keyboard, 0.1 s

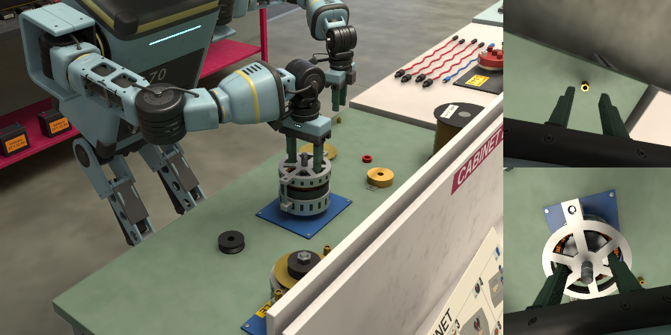R 91 656 1108, 1 100 0, -77 1 64, 59. L 234 723 1568, 0 100 2, 54 -2 84, 36. Base. Camera 784, -2 51 86, 100 5 0

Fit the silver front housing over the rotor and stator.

R> f4 x11
